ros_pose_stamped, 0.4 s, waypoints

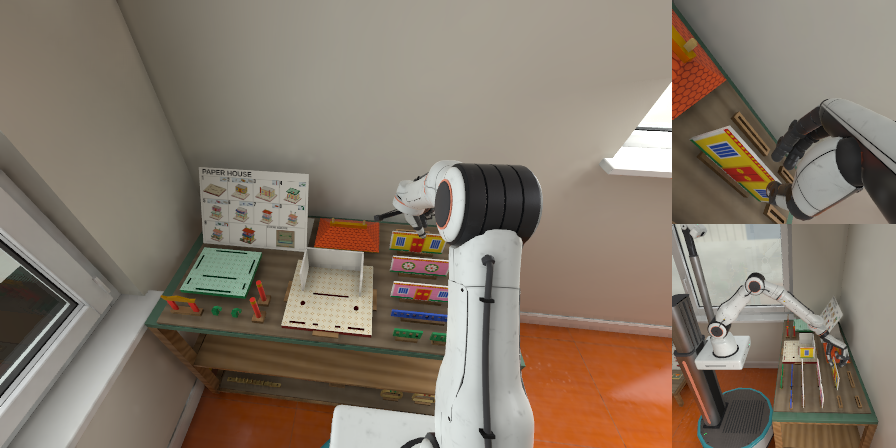R 772 -61 890, 0 -43 -90, 100 0 0, 28, tips 21 41 176, 34 90 178, 9 90 178, -14 57 94, -30 55 85. Base. Camera 24 165 1615, 71 8 -70, 11 -99 0
pose: {position: {x: 0.7724, y: -0.0610, z: 0.8898}, orientation: {x: 0.689, y: 0.691, z: -0.155, w: 0.154}}
gripper: {position: 0.0276}
thumb: {thumb_x: 0.0211, thumb_y: 0.0414, thumb_z: 0.1762}
index: {index_x: 0.0342, index_y: 0.0904, index_z: 0.1780}
middle: {middle_x: 0.0090, middle_y: 0.0901, middle_z: 0.1778}
ring: {ring_x: -0.0140, ring_y: 0.0571, ring_z: 0.0941}
little: {little_x: -0.0301, little_y: 0.0553, little_z: 0.0846}
base: {forward: 0.0000, left: 0.0000, turn_left: 0.000}

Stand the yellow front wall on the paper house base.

pose: {position: {x: 0.7714, y: -0.0620, z: 0.8590}, orientation: {x: 0.688, y: 0.691, z: -0.157, w: 0.156}}
gripper: {position: 0.0151}
thumb: {thumb_x: 0.0212, thumb_y: 0.0458, thumb_z: 0.1762}
index: {index_x: 0.0336, index_y: 0.0825, index_z: 0.1780}
middle: {middle_x: 0.0090, middle_y: 0.0821, middle_z: 0.1778}
ring: {ring_x: -0.0141, ring_y: 0.0572, ring_z: 0.0940}
little: {little_x: -0.0302, little_y: 0.0556, little_z: 0.0843}
